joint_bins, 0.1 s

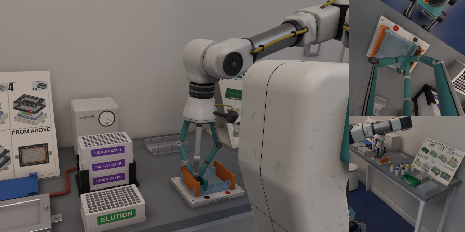R joints 116 32 -109 133 99 -73 6, 426 -30 50, 0 0 -100, -2 100 0, 1, tips 0 -8 199, 5 4 198, -5 4 198. Torso joints 300. Camera -163 280 413, 88 -37 -30, -37 -93 4

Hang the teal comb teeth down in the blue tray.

128 128 128 128 128 128 128 3 128 126 128 130 129 129 127 129 129 128
